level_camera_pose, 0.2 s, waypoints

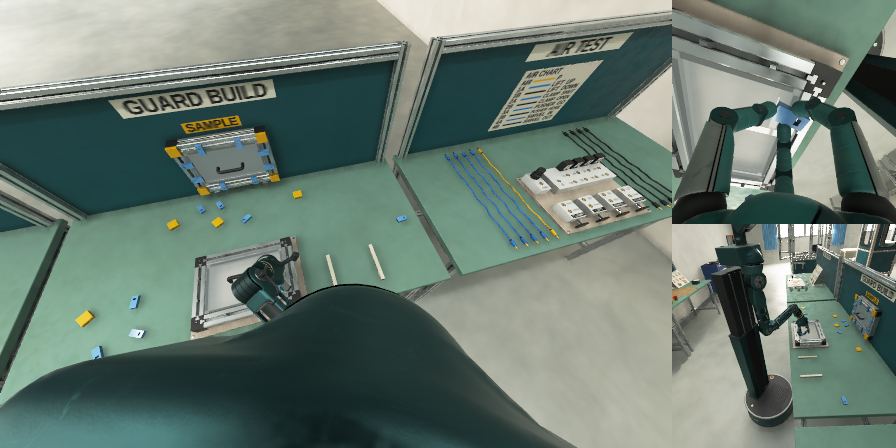R -197 744 225, 1 100 0, 5 0 -100, 22, tips 0 -19 151, 17 10 152, -16 10 152. Base. Camera 842, 0 85 53, 100 0 0
R451686306501600500505500400022t500500500i500500500m500500500 B500500500

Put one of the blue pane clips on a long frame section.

R442688299500600500523500403007t500507497i488493494m512493494
